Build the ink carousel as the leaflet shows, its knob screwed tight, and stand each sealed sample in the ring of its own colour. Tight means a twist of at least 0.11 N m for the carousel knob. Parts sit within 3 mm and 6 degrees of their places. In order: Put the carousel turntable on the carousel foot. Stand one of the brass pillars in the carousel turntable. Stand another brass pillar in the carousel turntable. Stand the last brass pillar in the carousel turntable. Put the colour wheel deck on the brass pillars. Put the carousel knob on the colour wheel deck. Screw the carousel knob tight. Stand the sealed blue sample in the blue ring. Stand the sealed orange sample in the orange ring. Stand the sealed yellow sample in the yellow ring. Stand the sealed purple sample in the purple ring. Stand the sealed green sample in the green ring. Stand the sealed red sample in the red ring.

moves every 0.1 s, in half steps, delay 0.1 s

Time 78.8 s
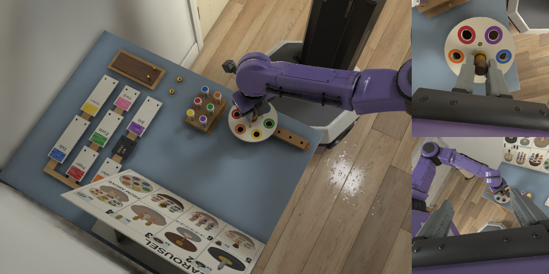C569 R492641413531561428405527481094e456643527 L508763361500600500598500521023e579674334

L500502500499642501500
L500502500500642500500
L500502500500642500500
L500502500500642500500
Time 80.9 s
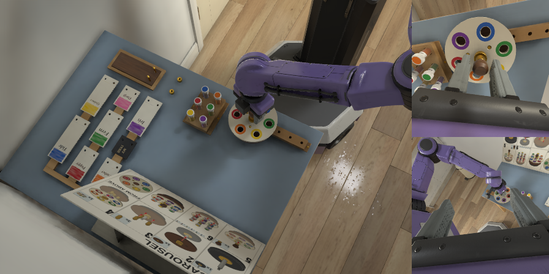C569 R492641413532561428405527482094e456642527 L508763361500600500578500437035e577671334

L500500500500368500500
L500500500500368500500
L500500500501368501500
L500500500500368500500
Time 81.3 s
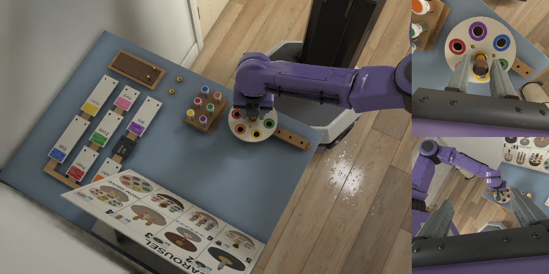C569 R492641413532561428405527482094e456642527 L508763361500600500598499520035e579674334

L500500500499368501500e513528498
L500500500500366500500
L500500500500366500500
L500498500500368500500
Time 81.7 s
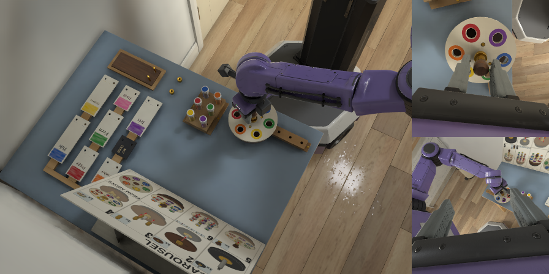C569 R492641413532561428405527482094e456642527 L507763361500600500556500583035e581678333

L500500500500368500500
L500500500500368500500
L500500500500368500500e510528501
L500500500500368500500
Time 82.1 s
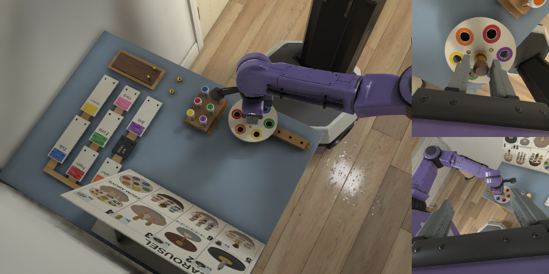C569 R492641413532561428405527482094e456642527 L507763361500600500482500598035e582682333

L501500501500368500500
L500500500500368500500
L501500501500368500500
L500500500499368499500e510530504
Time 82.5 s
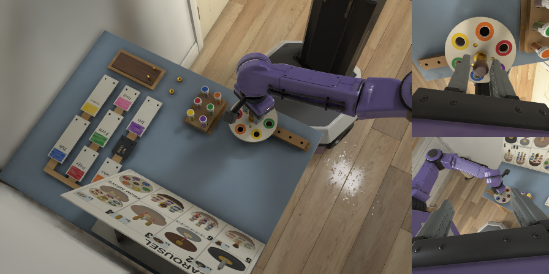C569 R492641413532561428405527482094e456643526 L507763361500600500424499565035e584686334

L500500500499366499500
L500500500500366500500
L500500500500368500500
L500500500500368500500
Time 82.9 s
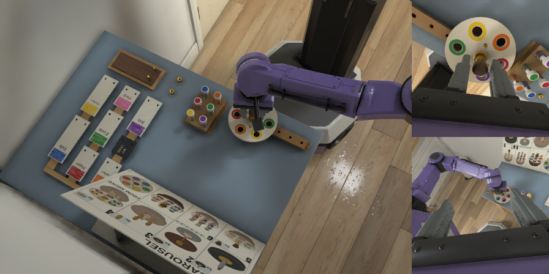C569 R492641413532561428405527482094e456643526 L507763361500600500400500493035e585691334

L500500500500392500500
L500500500500432500500
hold
L500500500500492500500
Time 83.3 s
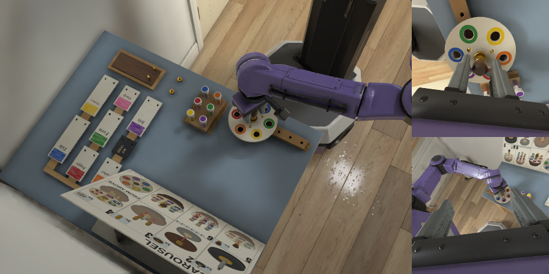C569 R492641413532561428405527482094e456643526 L507763361500600500421500439035e586694335

L500500500500498500485
L500500500500500500500
hold
hold
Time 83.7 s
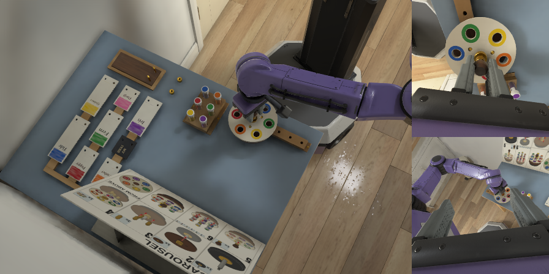C569 R492641413532561428405527481094e456643526 L508763361500600500421500438023e586694335

L500500500500524500500
L500500500500564500495
L500500500500600500500
L500500500500620500500e493478496
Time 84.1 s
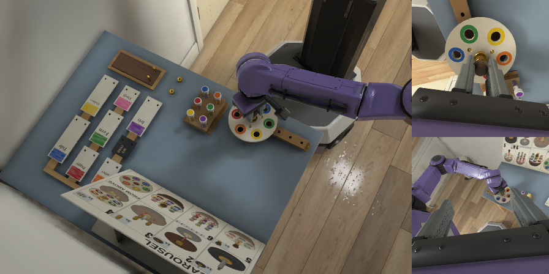C569 R492641413532561428405527482094e456643526 L508763361500600500407500463023e586692335

L500500500500626500500
L500500500500628500500
L500500500500630500500
L500500500500630500500
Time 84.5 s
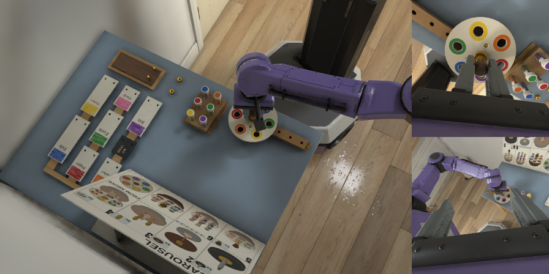C569 R492641413532561428405527482094e456642527 L507763361500600500407500536023e584688334

L500500500500630500500
L500500500500628500500e494480498
L500500500500628500500
L500500500499628501500
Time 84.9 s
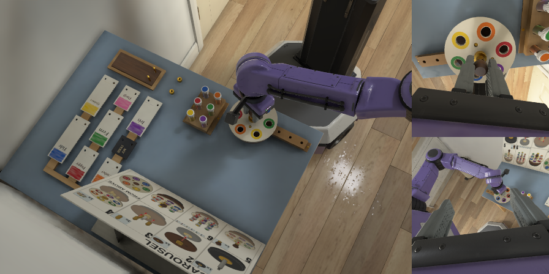C569 R492641413532561428405527482094e456643527 L507763361500600500449500586023e583684333

L501500499499630501500
L501500499500630500500
L501500499500628500500
L501500499500628500500
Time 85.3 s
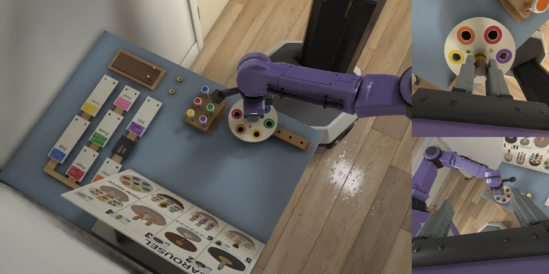C569 R492641413532561428405527482094e456642527 L508763361500600500530500595024e581679333

L499500499499630501500e492480501
L499500499500630500500
L500500500500608500500
L500500500500568500500
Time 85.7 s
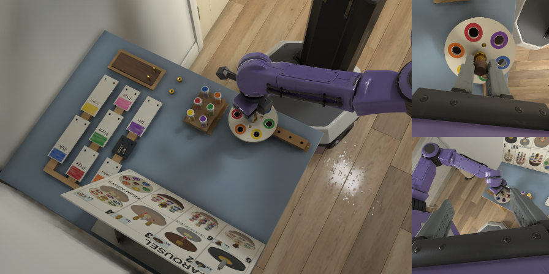C569 R492641413532561428405527482094e456643526 L507763361500600500586500551024e580676333

hold
L500500500
hold
hold
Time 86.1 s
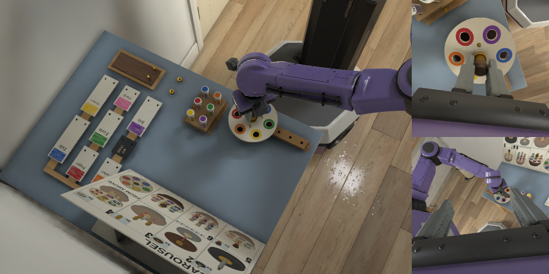C569 R492641413532561428405527481094e456643526 L507763361500600500592500539023e580675333

L500500500500500500514
L500500500500500500511
hold
hold
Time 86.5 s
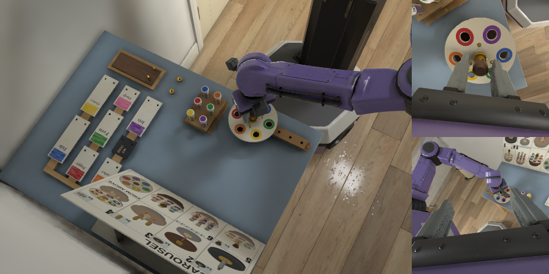C569 R492641413532561428405527482094e456643526 L507763361500600500592500539037e579675333

hold
hold
hold
hold
L501500499500454500500
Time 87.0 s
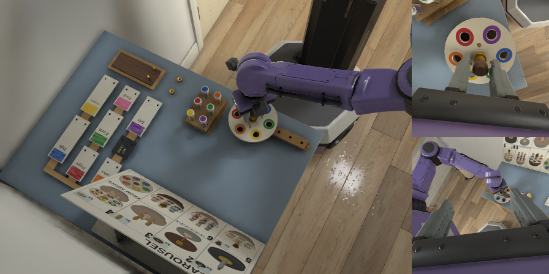C569 R492641413532561428405527482094e456643526 L507763361500600500592500539034e579675333

L500500500500408500500
L500500500500372500500
L499498499500370500500e511528499
L501490499500404500500
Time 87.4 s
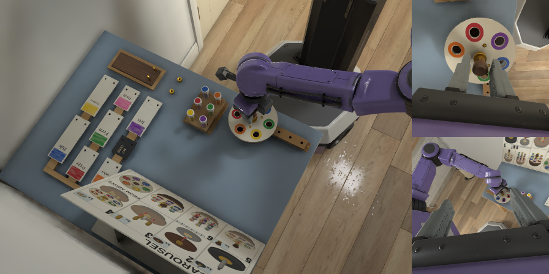C569 R492641413532561428405527481094e456643526 L507763361500600500554500584034e581678333

L500478500
L496460504499480501500
L489448509500490503500
L476454518502484507500
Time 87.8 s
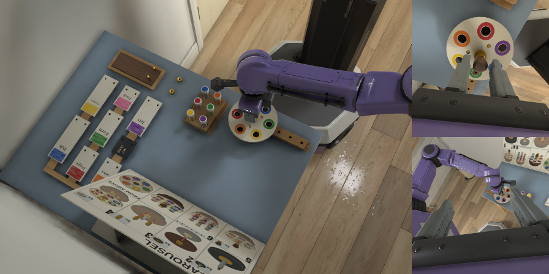C569 R492641413532561428405527482094e456642527 L507758362499600500532500595034e582677333

L462472528505476512500
L450494536505468518500
L440512540504462520495
L435520544501460523500
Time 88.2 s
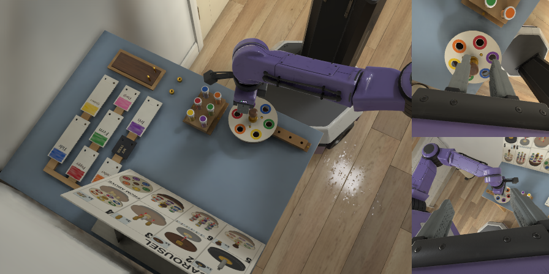C569 R492641413532561428405527482094e456642527 L499755367490600501515500599030e579679334

L433522545501458523500
L433522545500458524500
L435522546499458526500
L435522544499458526500
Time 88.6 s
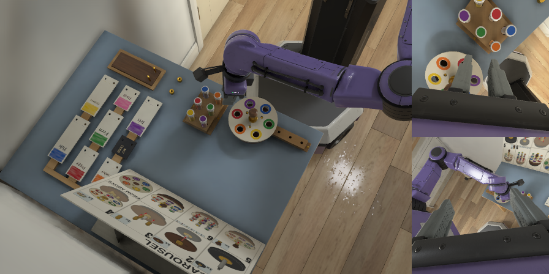C569 R492641413531561428405527482094e456642527 L487759375476597496487501599029e572684337

L435522544496458526500
L437520541496460523500
L443518537494464522500e451536534
L456514528494472516500
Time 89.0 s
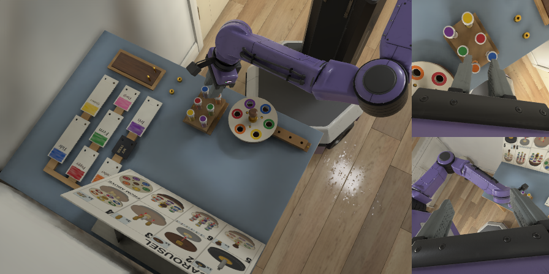C569 R492641413531561428405527482094e456642527 L477762381467594489467500594029e563690342

L471510520495480512500
L485506508
L495502503
L499500501499498501500
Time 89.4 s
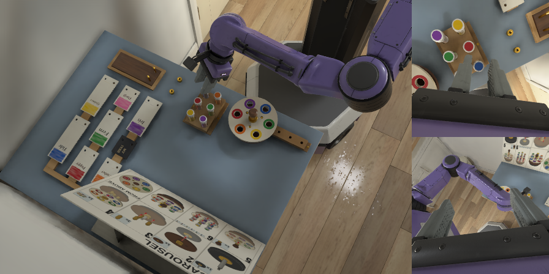C569 R492641413532561428405527482094e456642527 L473764383463592483459500591029e559692344

hold
hold
L500500500
L500504500
L501514499
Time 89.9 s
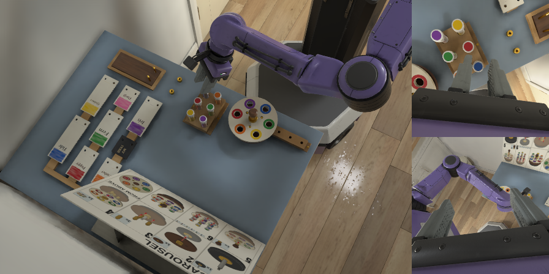C569 R492641413532561428405527482094e456642527 L473764383463591483458500591029e559692345

L501524499
L501532499
L501532499
L503526500
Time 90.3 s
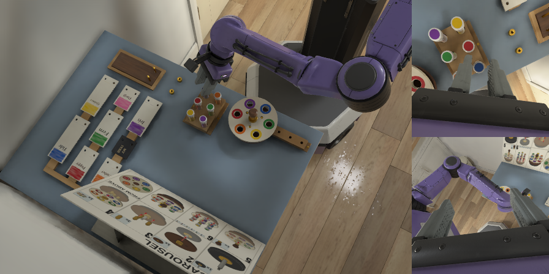C569 R492641413532561428405527482094e456642527 L474768383463591483458500591029e559695345

L503516500
hold
hold
hold
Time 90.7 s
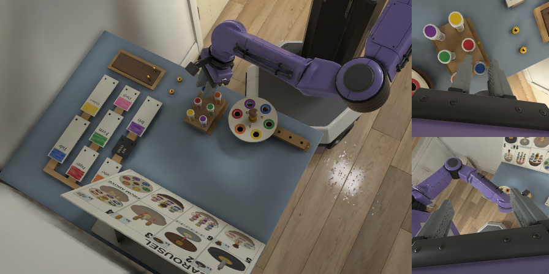C569 R492641413532561428405527482094e456642527 L474770383463591483458500591029e559696346

L500500500500500500471
hold
hold
hold
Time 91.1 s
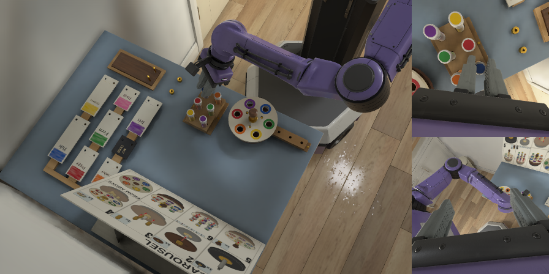C569 R492641413532561428405527482094e456642527 L474771383463591483458500591019e559696346

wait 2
L500486500
L500466500
L500430500
L504404498
L521402492
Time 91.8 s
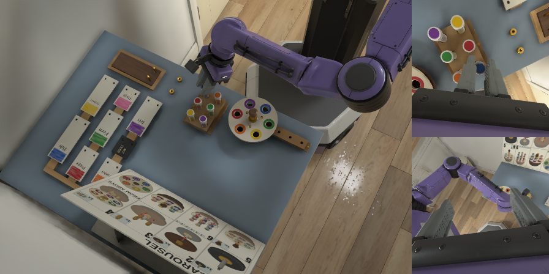C569 R492641413532561428405527481094e456642527 L474764383463591483458500591019e560691344

L546418482
L579454468
L604484458
L623506451
